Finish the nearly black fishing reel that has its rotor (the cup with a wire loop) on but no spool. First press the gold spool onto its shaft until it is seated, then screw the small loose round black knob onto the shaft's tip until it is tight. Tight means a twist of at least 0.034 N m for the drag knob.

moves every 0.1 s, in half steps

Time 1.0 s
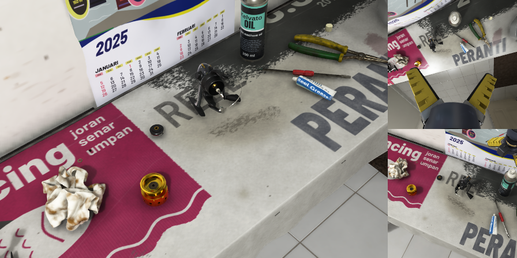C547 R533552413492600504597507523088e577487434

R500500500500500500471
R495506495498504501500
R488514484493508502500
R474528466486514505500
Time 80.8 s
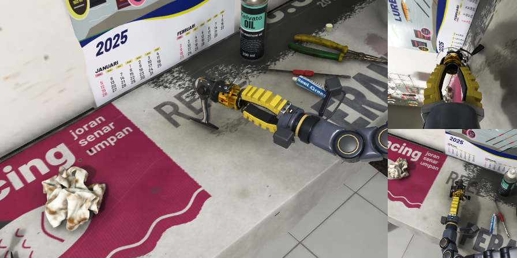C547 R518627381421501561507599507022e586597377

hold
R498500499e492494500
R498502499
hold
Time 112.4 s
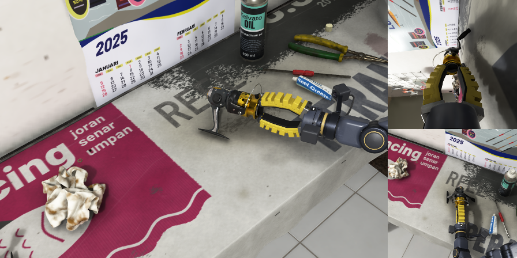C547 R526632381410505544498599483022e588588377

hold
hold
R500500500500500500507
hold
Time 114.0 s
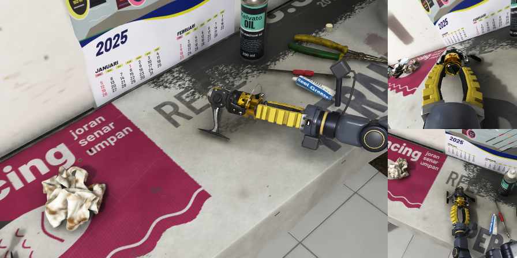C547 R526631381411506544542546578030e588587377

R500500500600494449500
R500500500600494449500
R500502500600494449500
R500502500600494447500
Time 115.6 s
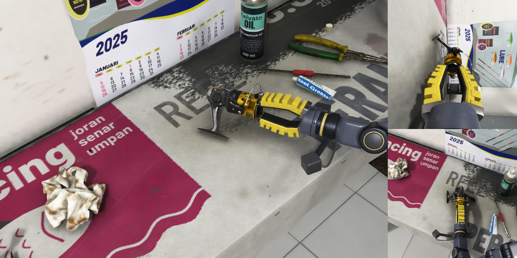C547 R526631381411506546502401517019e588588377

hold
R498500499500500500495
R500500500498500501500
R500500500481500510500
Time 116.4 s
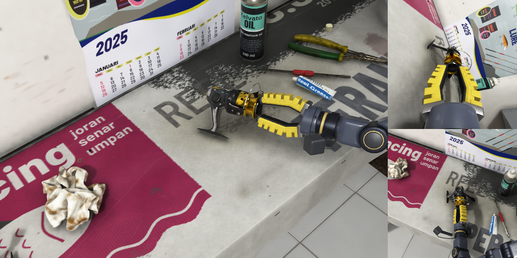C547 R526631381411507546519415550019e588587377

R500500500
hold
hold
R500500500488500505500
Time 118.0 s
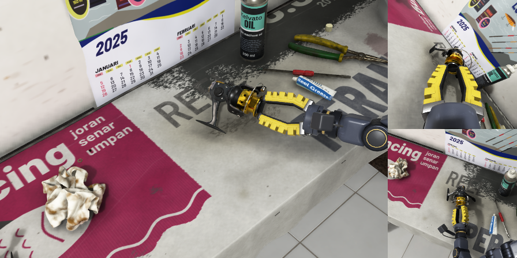C547 R527630381410507544530437571018e588586377

R506494500488498505500
R509494498488498505500
R509494498489498503500
R507494498489498503500
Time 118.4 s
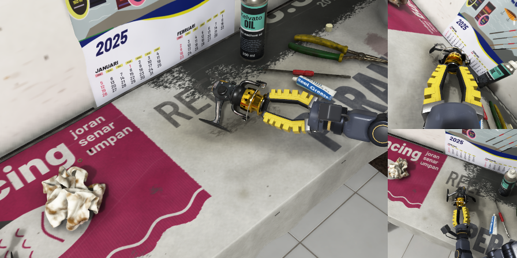C547 R528629381410508542530444577017e589584377

R507494496490498506500
R509496496491500504500
R511496499491500504500
R511496499493498504500
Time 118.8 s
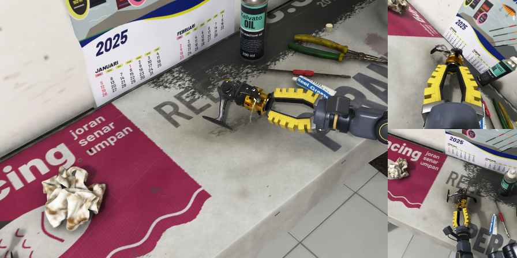C547 R530628380409508541531451581016e591582377

R511496499493498504500
R510496501493500502500
R510496501493500502500
R511496499493500502500
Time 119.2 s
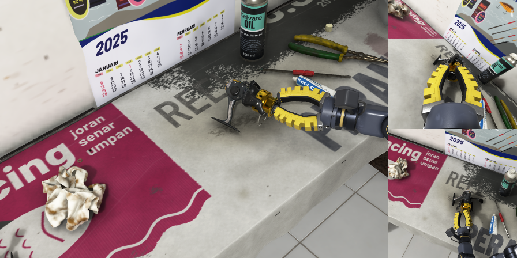C547 R533627380409509539532455584012e593581377

R509498498
R507498498496500501500
hold
hold
hold
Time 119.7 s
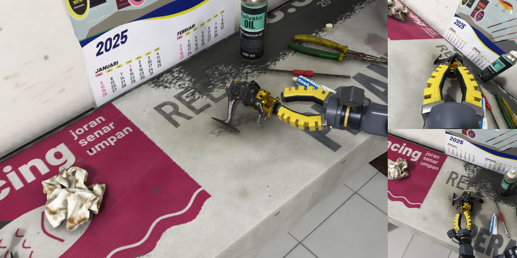C547 R534627380409509539532458585012e594580376

R505496497500500500540
R512492495498500499540
R517484492492502498540
R518476492482504497537
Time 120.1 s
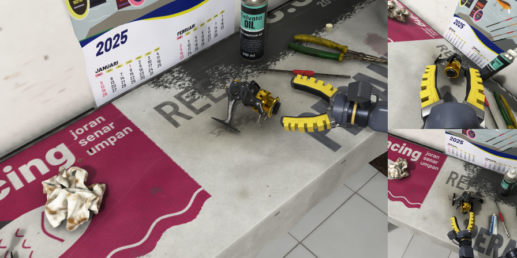C547 R536625379409512540533461586061e596577376

R514466493464508495500
R507462498451512491500
R502458499443512489500
R500460500441514489500
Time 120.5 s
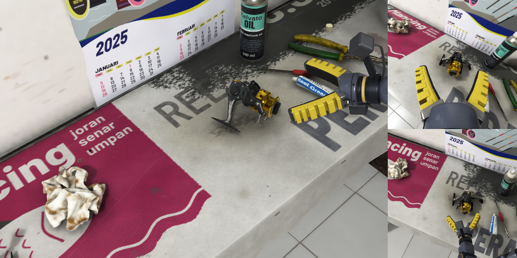C547 R538616378414532538538493592075e597560376

R493468502443522487500
R484478500445528488500
R473492499450534487500
R465502499452538486500
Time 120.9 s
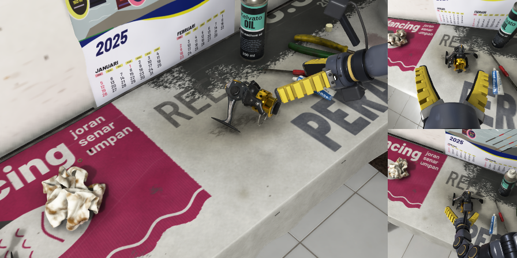C547 R534612378427556539559523577075e590546380

R461506500454540486500
R461506500455542484500
R461506500455542484500
R461506500454540486500
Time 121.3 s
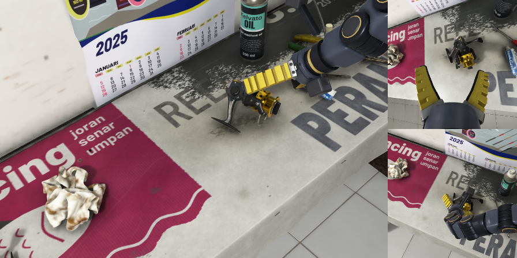C547 R525614378447577535582537544075e575541385

R461508500454542486500e447494538
R461506500455542484500e451500539
R460510504455544484500
R460508502455544484500
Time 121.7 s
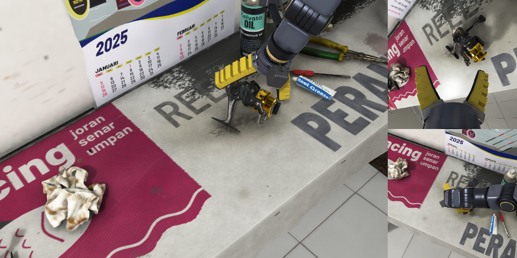C547 R516615378466592521594535502075e564541393

R466514504459544483500
R469522508466546481500
R471530515471550476500
R477536519476550473500
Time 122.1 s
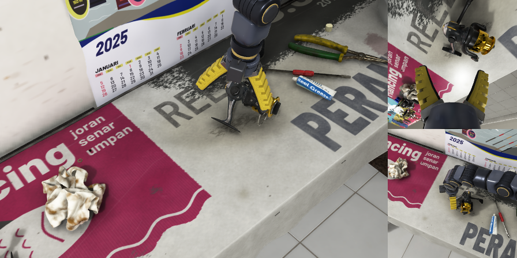C547 R509620381486599506591515462075e554546400

R481538516482542475500
R489538512487532480500
R494530507492518490500
R497522505497508495500
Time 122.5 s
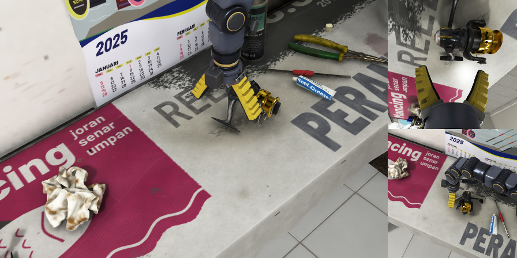C547 R507628383498600499582501443075e547556403

R500510500
R500504500
hold
hold
R499506502
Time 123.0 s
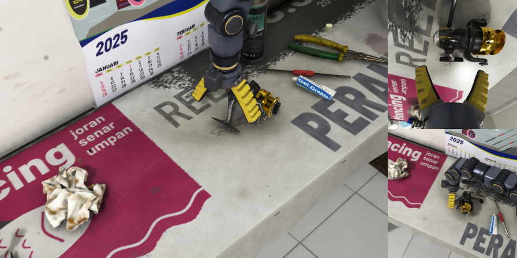C547 R507629383499600498582500443075e546557404

R499514502
R498524499500498500500
R498532499
R498528499500498500500
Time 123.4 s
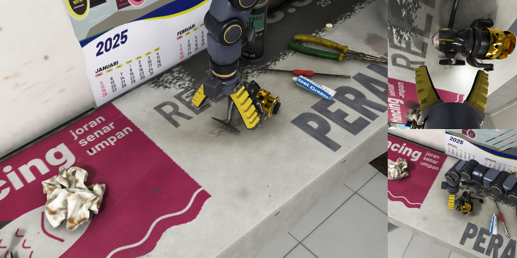C547 R506633383499600498583500444075e545561403

R498518499
R498508499
hold
hold
R500502500
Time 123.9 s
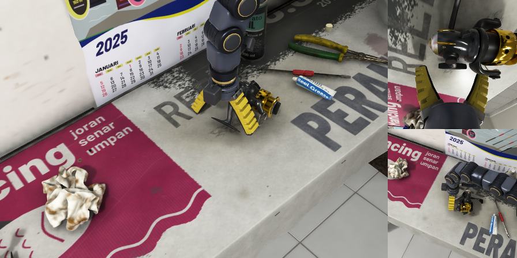C547 R506636383499600498583500444075e545564403

R500504500501500502500
R500508500503500505500
R501510498503500505500
R500512500503500505500
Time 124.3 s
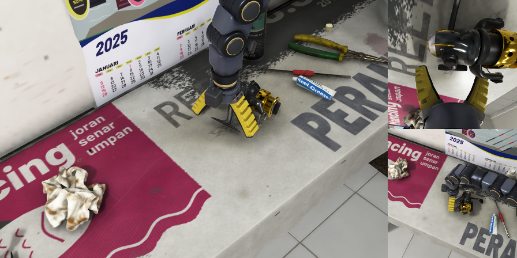C547 R506638383496600500583503444075e546565403

R500514500505498505500
R502512501503500505500
R502506499501500502500
R500502500
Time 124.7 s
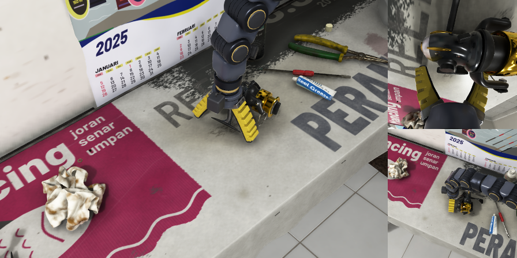C547 R506640383493600502583507444075e547566401

hold
hold
hold
R500500500500500500472
hold
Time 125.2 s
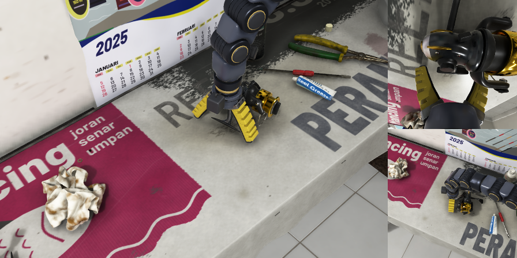C547 R506640383493600502583507445072e547566401

hold
R494506507501502502500
hold
hold
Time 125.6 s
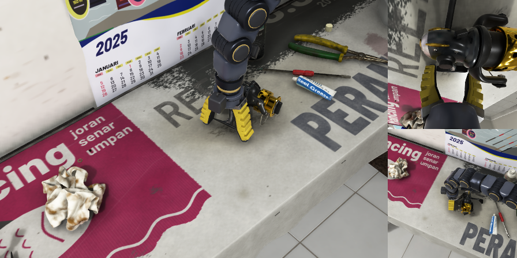C547 R507639382494600501583505445056e547565401

hold
R494508507503502503506
hold
hold
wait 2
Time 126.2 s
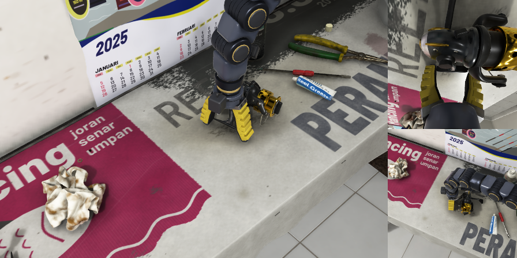C547 R507639382495600501583505445056e547566401

R497498503497500503500
R499490502491502502500
R505484497485502502500
R505478495481500503505
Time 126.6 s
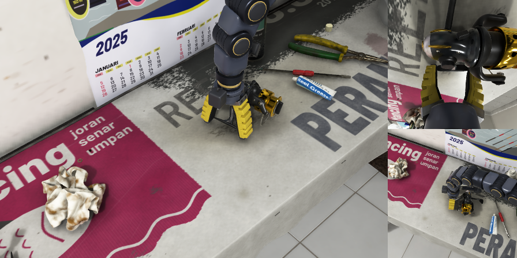C547 R507637382493600495583503444053e547561403

R508480502483500504500
R508480502483502504500
R508484500484500504500
R510486501486500505500
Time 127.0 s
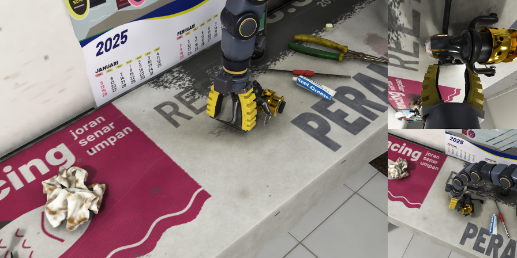C547 R509633382490598482582498443048e547553409

R510486501488500505500
R510486501488500505500
R512488503489500503500
R512488501489500503500
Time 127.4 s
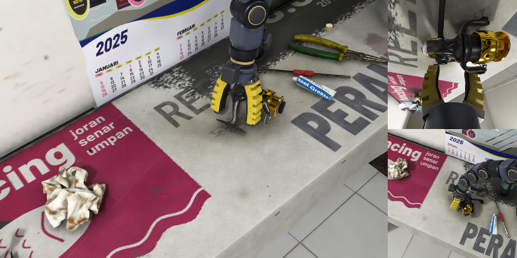C547 R511630383487596474582496444048e547548415

R512486501491498504500
R514490504491498504500
R514490504491500504500
R514490504493500504500
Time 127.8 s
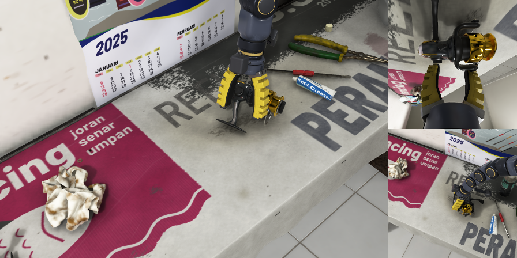C547 R514628383484593467583495444048e547545420

R514492504493498504500
R513494505493498502500
R512494503495498503500
R510496503
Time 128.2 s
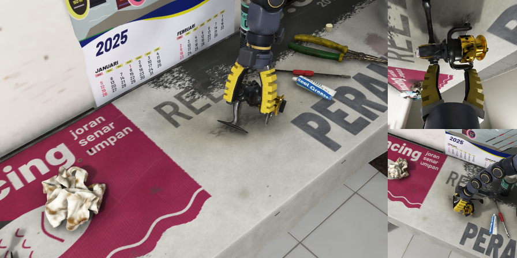C547 R517626384482591462584494446048e547543424

R506498502
R502500501498500499500
hold
hold
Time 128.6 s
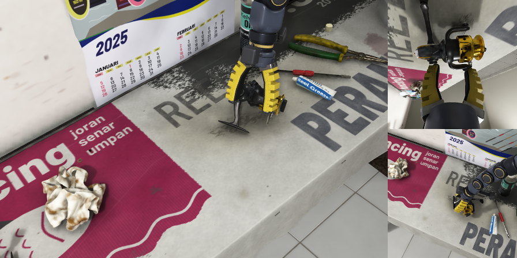C547 R518626384482590461584494446048e547542425

R501492502
R502484507
R504474509
R505468512
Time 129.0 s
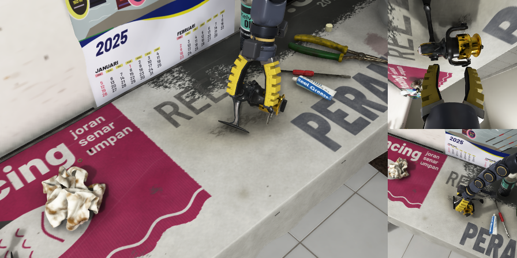C547 R518623385482590461584494446048e547539427

R503470511
R502478507
R503490503
R501498502
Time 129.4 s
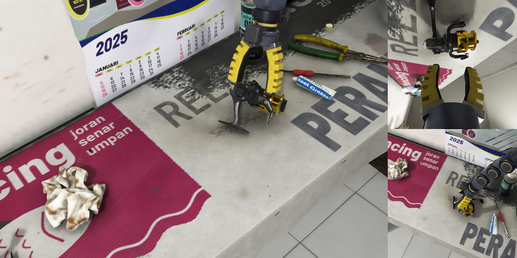C547 R519618387482590461584494446048e547534429

hold
hold
R502500501501510496534
R503496503500520492500
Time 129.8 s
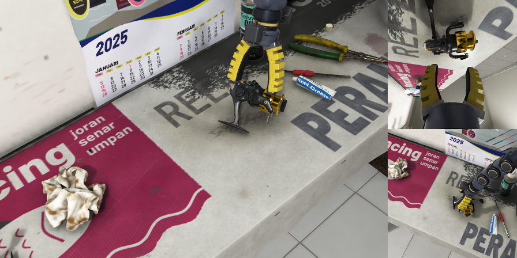C547 R519618387482591463581492442062e547534429

R505494505497534487500
R506492508497550481500
R508490510496558476500
R508490510496562474500
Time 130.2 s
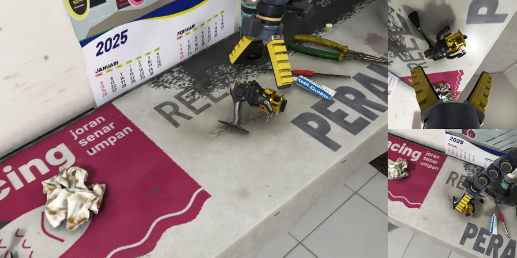C547 R521616389482593467552480417082e549530426

R508492510496562474500e505488497
R508494510496562476500e504490499
R510500511496564476500e506492491
R511506513495564478500
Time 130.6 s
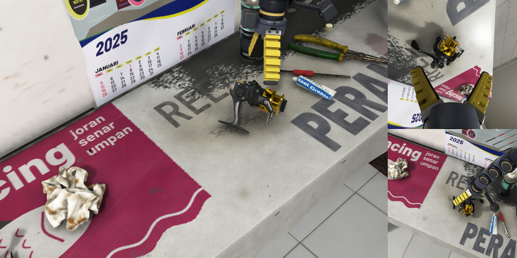C547 R523615391485595471504472404082e550528425

R512512516497564479500
R512518516497560479500
R510522509498550483500
R505524505499538489500
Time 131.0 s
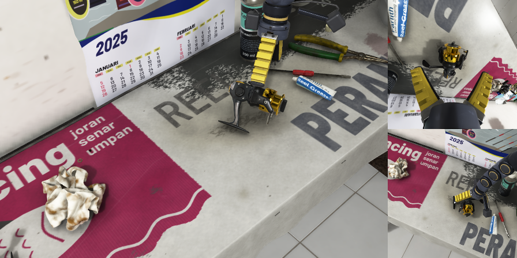C547 R525619394487596475462472412082e551529423

R502522501500522494500
R501516498
R499508498
hold
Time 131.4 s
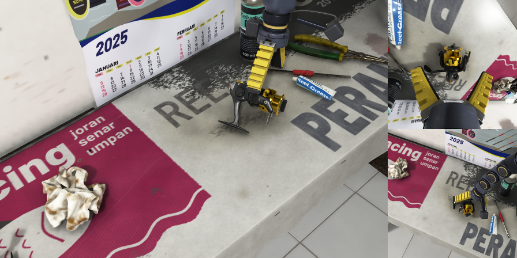C547 R525622393487596476456473415082e550532421

R500500500500500500500
hold
R500502500
R498510499
R495518497
R493530494500498500500
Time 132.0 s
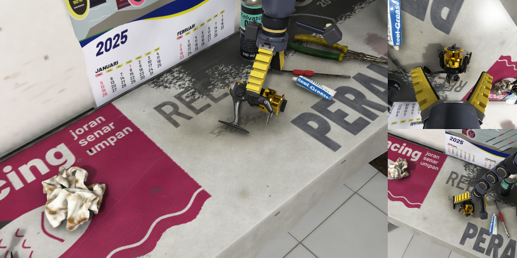C547 R524624393487596476456473415082e549534421

R492538492
R492538492
R494532492
R495520495
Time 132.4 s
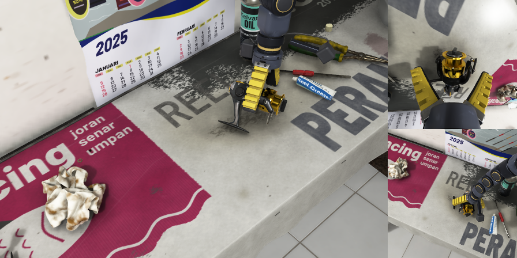C547 R523632392488596476456473414082e547541418

R499512498
hold
R500502500
R500500500500498500500
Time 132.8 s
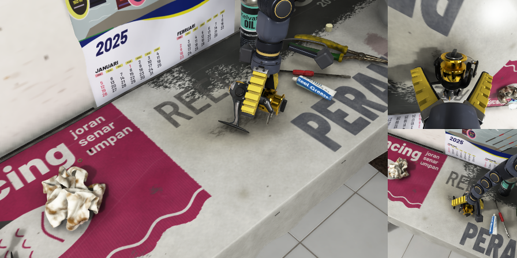C547 R523634391487596476456473414082e546542418

hold
hold
R500500500500500500477
hold
hold
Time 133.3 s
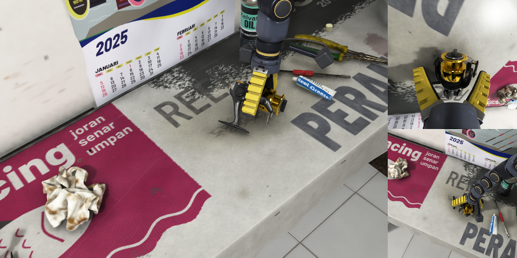C547 R523634391488596476457473414070e546542418

hold
hold
hold
R500500500500500500488
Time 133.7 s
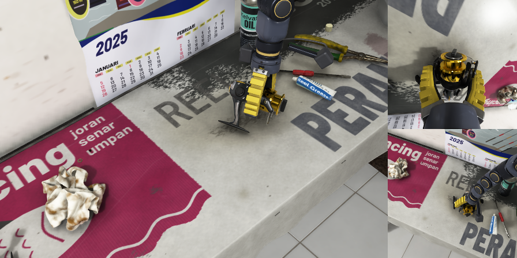C547 R523634391488596476457473414061e546542418

hold
R500500500
hold
hold
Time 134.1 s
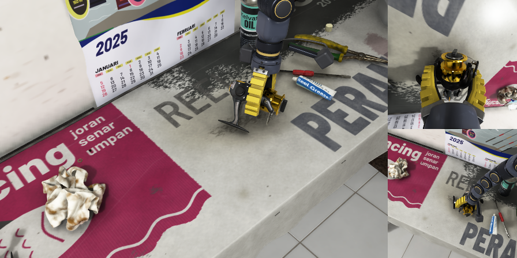C547 R523634391488596476457473414057e546542418

hold
R501500498498494499500
R501498496498488499500
R503496495500476500500
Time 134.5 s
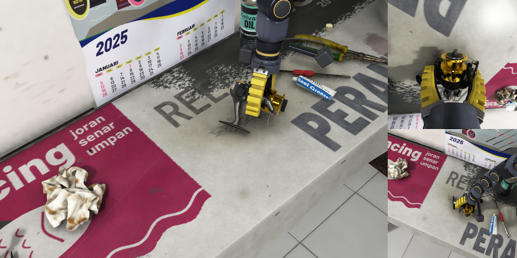C547 R523634391489596475461473412057e546543419

R504496493500468500500
R504496493500462500500
R504498491498460499500
R503498490498460501500
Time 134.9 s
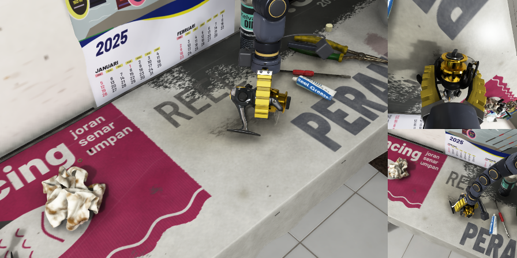C547 R524633389496596473486473405057e544543420

R504498491500460500500
R506498491500460500500
R504498491500460500500
R503498490500460500500
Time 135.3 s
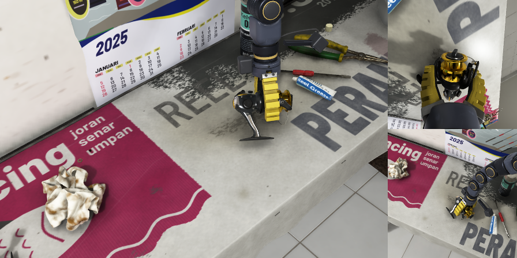C547 R525633387504596473515473405057e544545419

R502498492500460500500
R506500491500458500500
R504500491498460499500
R506500493500462500500
